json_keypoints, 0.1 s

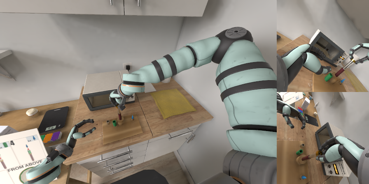R 436 -29 312, 4 -4 -100, 77 64 0, 13, tips 12 26 105, 19 53 104, 4 50 101. L 401 110 249, 26 -96 -7, -97 -26 0, 33, tips 13 -16 104, 18 -62 106, 4 -62 105. Base. Camera 114 -26 673, 71 -24 -66, -30 -95 2
{"right": {"points": [431.7, -23.8, 432.0, 423.3, -39.6, 312.2, 448.6, -18.5, 312.2], "thumb": [12.1, 26.4, 105.2], "index": [19.5, 53.4, 103.7], "middle": [3.9, 50.5, 100.8]}, "left": {"points": [370.1, 225.5, 256.6, 375.6, 102.9, 248.8, 426.8, 116.7, 248.8], "thumb": [12.7, -16.3, 104.3], "index": [17.9, -61.8, 105.6], "middle": [3.5, -61.9, 105.3]}, "base": [0.0, 0.0, 0.000]}

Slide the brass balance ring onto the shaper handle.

{"right": {"points": [429.1, -21.6, 413.7, 428.1, -35.9, 294.2, 443.5, -23.1, 294.2], "thumb": [12.3, 36.3, 102.7], "index": [18.8, 49.0, 102.4], "middle": [4.1, 46.7, 99.4]}, "left": {"points": [370.1, 225.4, 256.6, 375.5, 102.9, 248.8, 426.8, 116.7, 248.8], "thumb": [12.7, -16.2, 104.3], "index": [18.0, -61.6, 105.7], "middle": [3.5, -61.6, 105.5]}}
